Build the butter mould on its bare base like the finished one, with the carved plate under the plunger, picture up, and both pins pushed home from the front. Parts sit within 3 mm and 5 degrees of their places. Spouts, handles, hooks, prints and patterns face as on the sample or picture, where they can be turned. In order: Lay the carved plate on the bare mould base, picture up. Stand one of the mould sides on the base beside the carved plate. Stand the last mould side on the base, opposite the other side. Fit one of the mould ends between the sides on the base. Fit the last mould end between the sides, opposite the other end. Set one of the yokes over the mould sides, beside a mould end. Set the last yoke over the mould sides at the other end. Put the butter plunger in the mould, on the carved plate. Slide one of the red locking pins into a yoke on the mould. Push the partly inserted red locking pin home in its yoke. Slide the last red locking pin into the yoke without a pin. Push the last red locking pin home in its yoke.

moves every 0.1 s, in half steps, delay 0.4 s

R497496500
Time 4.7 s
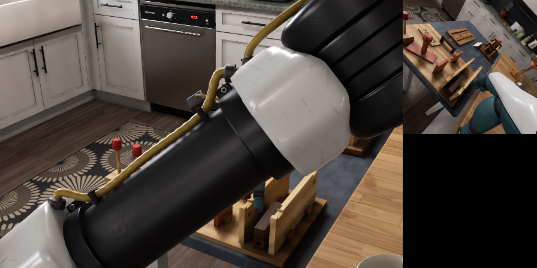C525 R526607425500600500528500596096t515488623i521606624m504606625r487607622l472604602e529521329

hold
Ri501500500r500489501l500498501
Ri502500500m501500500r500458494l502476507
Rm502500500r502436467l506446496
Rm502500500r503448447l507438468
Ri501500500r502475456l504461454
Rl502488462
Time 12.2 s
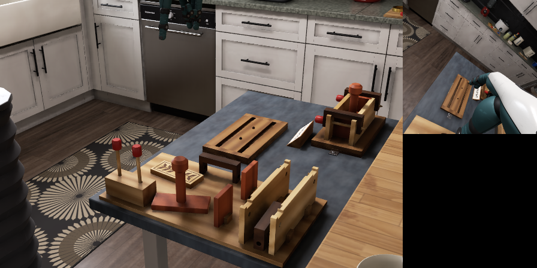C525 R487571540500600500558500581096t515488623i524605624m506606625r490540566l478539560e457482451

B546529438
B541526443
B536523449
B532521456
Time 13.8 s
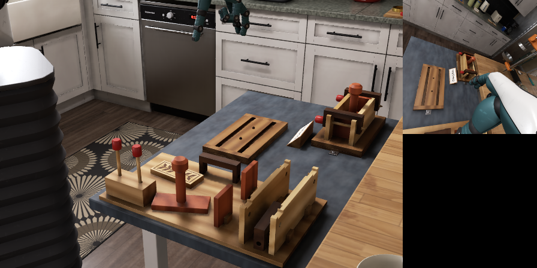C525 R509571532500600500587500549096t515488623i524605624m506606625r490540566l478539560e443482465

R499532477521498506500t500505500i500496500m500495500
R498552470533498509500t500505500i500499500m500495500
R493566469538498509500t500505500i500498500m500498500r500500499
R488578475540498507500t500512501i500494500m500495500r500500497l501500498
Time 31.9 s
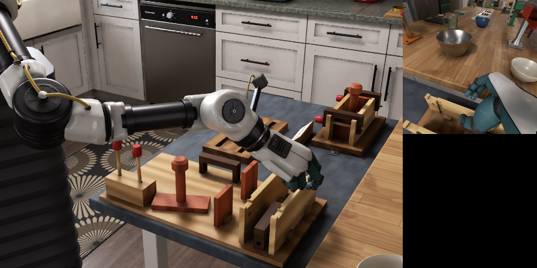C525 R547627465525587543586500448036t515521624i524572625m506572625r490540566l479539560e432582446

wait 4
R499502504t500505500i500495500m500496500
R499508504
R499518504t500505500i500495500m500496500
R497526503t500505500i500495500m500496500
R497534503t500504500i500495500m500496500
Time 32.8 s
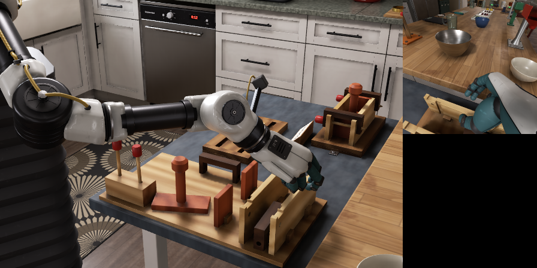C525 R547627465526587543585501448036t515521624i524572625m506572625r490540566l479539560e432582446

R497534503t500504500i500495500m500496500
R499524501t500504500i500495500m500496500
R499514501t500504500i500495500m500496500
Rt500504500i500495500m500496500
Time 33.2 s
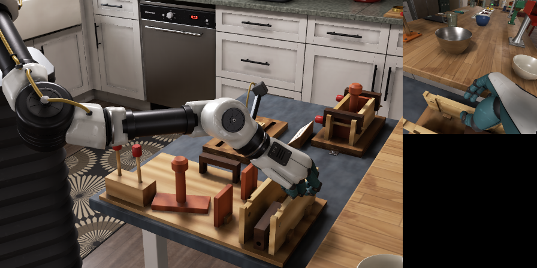C525 R547632465526587543585501448023t515528624i524565625m506567625r490540566l479539560e432585448

Rt500504500i500495500m500496500
Rt500502500i500498500m500496500
Rt500500499i500500499m500496500
Rm500496500
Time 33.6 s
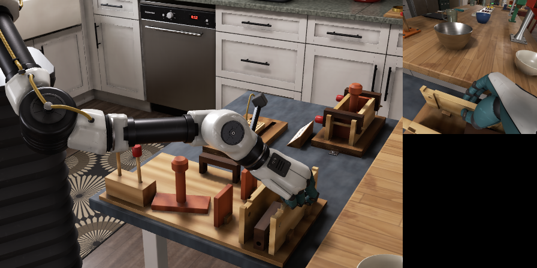C525 R547637465526587543585501448013t515532624i524559626m506562625r490540566l479539560e432588451

Rt500504499i499497499m500499500
Rt501512497i499493498m500498498r500500498l500500498
Rt501518495i498491498m500495497r500500497
Rt501519494i498490497m500493496l501500497
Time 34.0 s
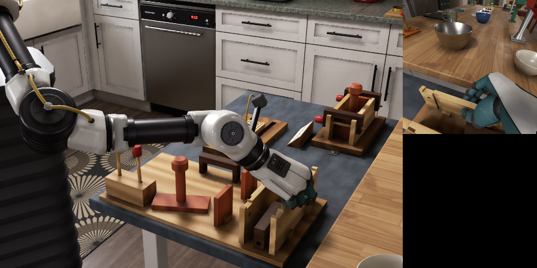C525 R547637465526587543585501448010t515533625i524558625m506558625r490540566l479539560e432588452

R497492503r500500497l501501497
R497484503r500500497
R497464503t502517494r500500497l500500498
R499436504r500500497l500500498
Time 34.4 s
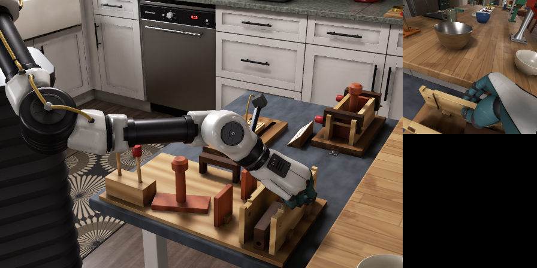C525 R547637465526587543585501448008t515535624i524557626m506558625r490540564l479539558e432588452

R498414517
R496402537r500501497l500501498
R495412567500500503500
R493428595502500504500l500501498
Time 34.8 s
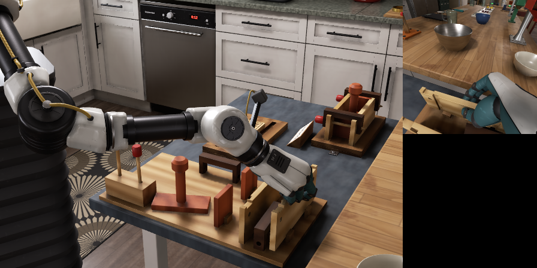C525 R547633465526587543585501448007t515535624i523557626m507557625r490540561l479540555e431587450

R494446615503500506500r499501498l500501498
R493454625503500506500
R494462629502498507500
R493468630502498507500r500502499
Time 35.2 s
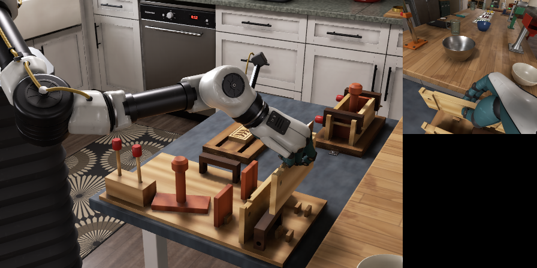C525 R546617474525587543585501448007t515535624i523556626m507557625r490541558l479541553e433580445

R492478632503498508500
R492488632503500506500
R490500633503500506500
R490508633503500506500
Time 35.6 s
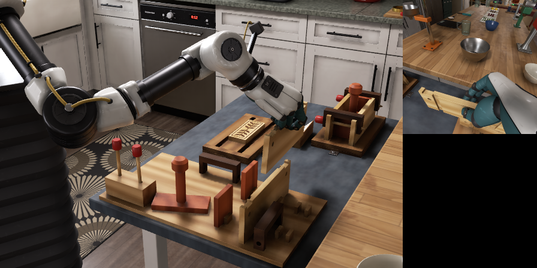C525 R545609498521587544585506448007t515535624i523556626m507557625r490542556l478542551e439591462

R490518631502500507500
R492526629503500506500
R490532625503500506500
R491536621503500506500
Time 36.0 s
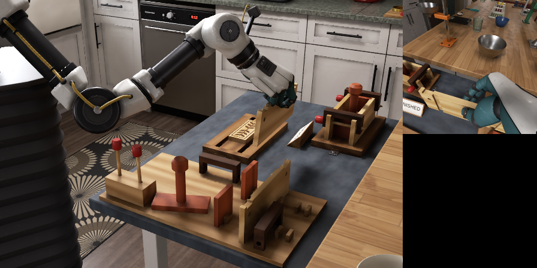C525 R543608523517587546585510448007t515535624i523556626m507557625r490543556l478542551e444600490

R491544604502500504500
R493556581
R495560553501500501500
R495554528t503517494i498490496m499493497
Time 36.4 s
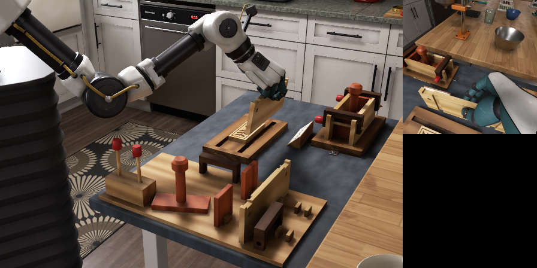C525 R542614548513587548584515449007t515535624i523556626m507557625r490543556l478542551e442600515

R497532509
R496514502
hold
hold
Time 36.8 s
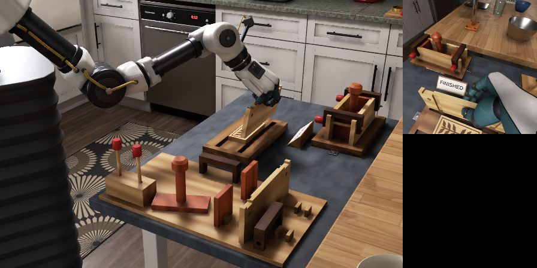C525 R541625563511587548584517449007t515535624i523556626m507557625r490543556l478542551e439599528

hold
hold
hold
hold
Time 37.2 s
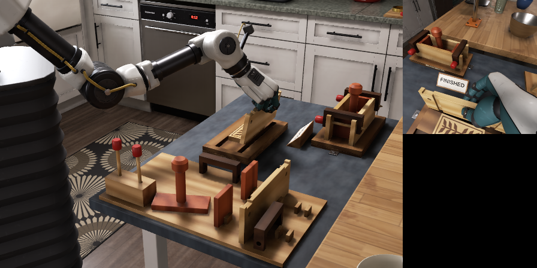C525 R541628563512587548584517449007t515535624i523556626m506557625r490543556l478542551e439599528

R499494499
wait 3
R497496500
R494500500500504500500
R493504502501508499500
R493506502501508499500
R494506503
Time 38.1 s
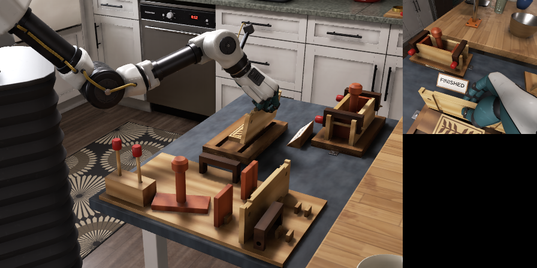C525 R541628563512587548584517449007t515535624i523556626m506557625r490543556l478542551e439599528

R496506502
R497506500
R496506502
R496506502t504516495i498489496
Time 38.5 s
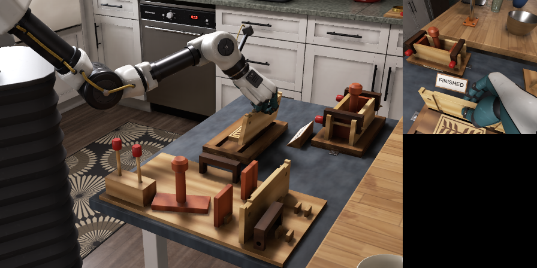C525 R541630563514586548582517446007t515535624i523556626m506557625r490543556l478542551e438600529

R494506503
R496504502
R496504502
R497504500m500495497
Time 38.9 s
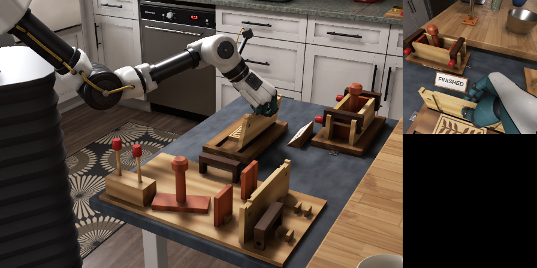C525 R540632564514586548582517445007t515535624i523556626m506557625r490543556l478542551e437600528

hold
R499498499
R496498502498500496500
R492498506494500492500
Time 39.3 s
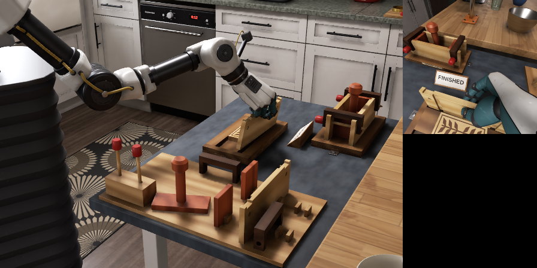C525 R540634564514586548582517446007t515534624i523556626m506557625r490543556l478542551e437601528

R489498512493500488500
R492496512494500489500
R492498512495500490500
R493496510494500492500
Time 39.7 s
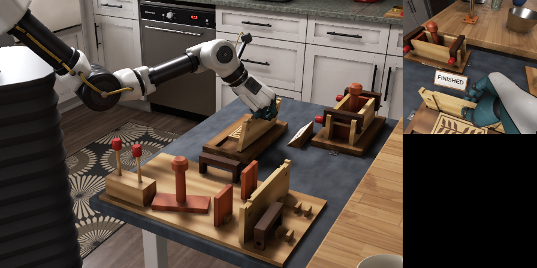C525 R540634564515586548582516445007t515535624i523556626m507557624r490543556l478542551e436601528

R490498507493500490500
R489500506494500489500
R489504503
R493504499501500496500
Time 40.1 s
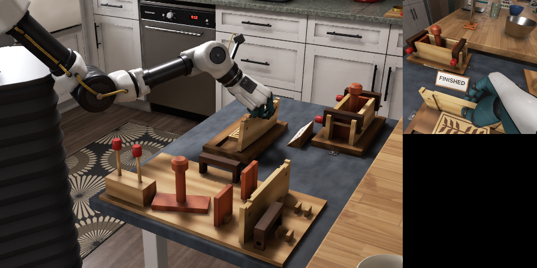C525 R539635566521587544583508445007t515535624i523556626m507557624r490543556l478542551e433602530

R496502496503500497500
R496502496503500497500
R494502497503500497500
R496502499
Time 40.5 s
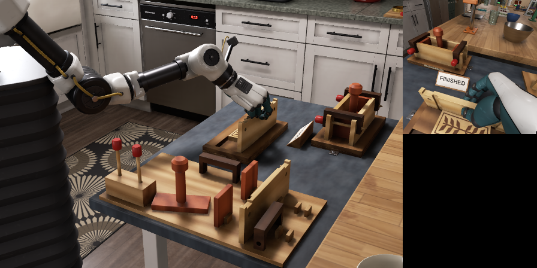C525 R538636566526587541583501445007t515535624i523556626m507557624r490543556l478542551e430604531

hold
R497498500
hold
hold
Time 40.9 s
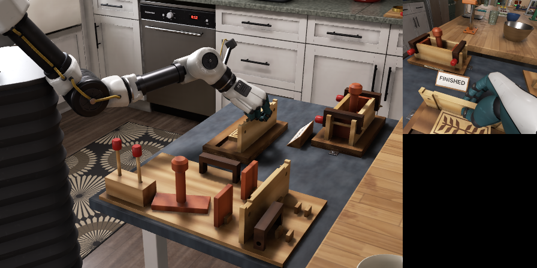C525 R537637566527586543584501445007t516535624i523556626m507557624r490543556l478542551e428605530

Rt502510497i499493497m499497499
Rt500502500i500499500m500499500
Rt500498500i500502500m500502500
Rt500496500i500504500m501504500
R499496501t500493500i500510500m500508500r500499501l500499501
Rt500487499i500516499m500514500r500499502l500499504
Rt500490500i500512500m500511501r500498506l500499503
Rt500494500r500499504l501499506
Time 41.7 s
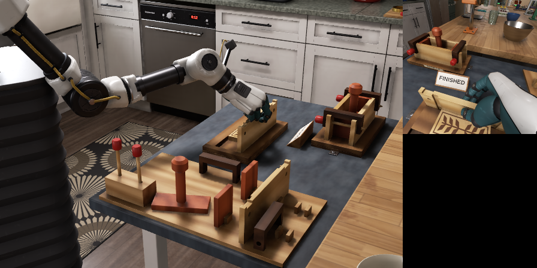C525 R537637566528586543584501445010t515533625i523557626m506558625r490543556l478542551e428605530

Rr500497504l501499504
Rr500499505l501499504
R497490500
R497472500r500501503
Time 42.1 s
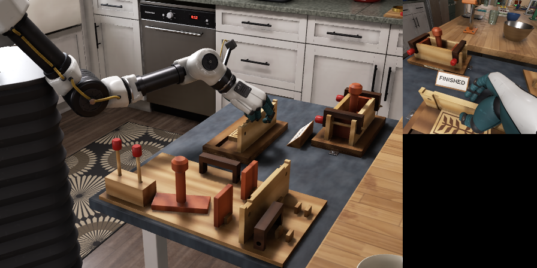C525 R538637566528586543584501445034t515522624i523571625m507571625r490542558l478540554e428605530

R497460500l500500501
R497462497499500501500r500500501
R497474483493500504500
R496478461485500510500
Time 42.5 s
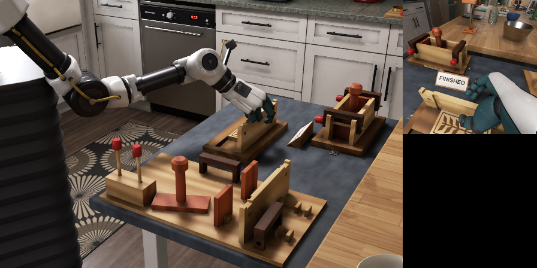C525 R538637566528586543583501445037t515521625i523573626m507573626r490540564l479539559e428605530

R496476434475500515500
R496470411467498521500
R496468393460498525500
R496466384457498528500
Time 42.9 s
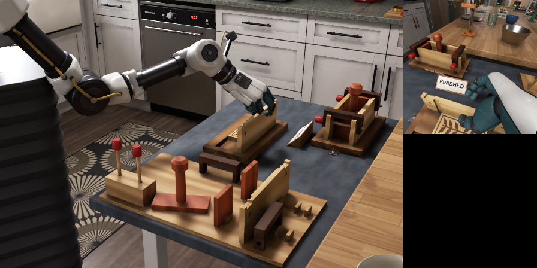C525 R537631565527587542583501445037t515521625i523573626m507573626r490540566l479539560e429605530

R495472380456498530500
R496478381454498531500
R496484378453498530500
R495488380454498528500
